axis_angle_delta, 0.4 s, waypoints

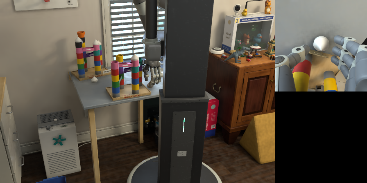R 439 125 772, -6 9 -99, -83 -56 0, 57, tips 0 -41 176, 30 39 178, 0 39 178, -30 39 178. Base. Camera -1356 247 1526, 91 -2 -42, -2 -100 -1

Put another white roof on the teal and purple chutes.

position: -0.1 0.0 -2.3; rotation: 0.36 -0.86 0.36 0.3; gripper: 4.6; thumb: 0.0 0.6 0.0; index: 0.0 -0.5 0.0; middle: 0.0 -0.7 0.0; ring: 0.0 -0.5 0.0
base: 0.0 0.0 0.0
